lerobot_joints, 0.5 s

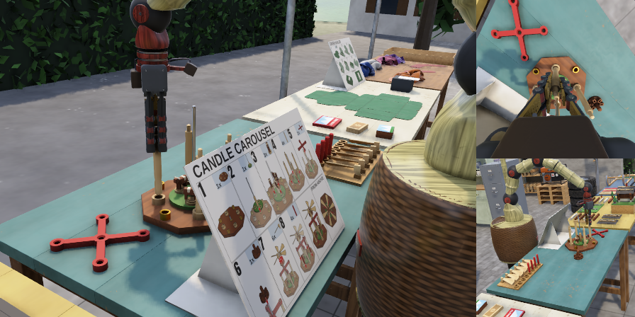R joints 9 21 40 69 0 50 -33, 664 -94 176, -1 0 -100, 41 -91 -1, 16. Torso joints 322. Base. Camera 352 740 500, 13 -92 -38, -99 -16 5
{"j1.pos": 8.5, "j2.pos": 20.9, "j3.pos": 40.3, "j4.pos": 69.2, "j5.pos": 0.1, "j6.pos": 49.8, "j7.pos": -32.6, "grip.pos": 12, "t1.pos": 322.2, "forward.pos": 0.0, "left.pos": 0.0, "turn_left.pos": 0.0}

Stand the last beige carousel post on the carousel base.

{"j1.pos": 8.6, "j2.pos": 21.9, "j3.pos": 41.2, "j4.pos": 69.2, "j5.pos": 0.5, "j6.pos": 47.6, "j7.pos": -32.9, "grip.pos": 0, "t1.pos": 322.2, "forward.pos": 0.1, "left.pos": 0.1, "turn_left.pos": 0.0}
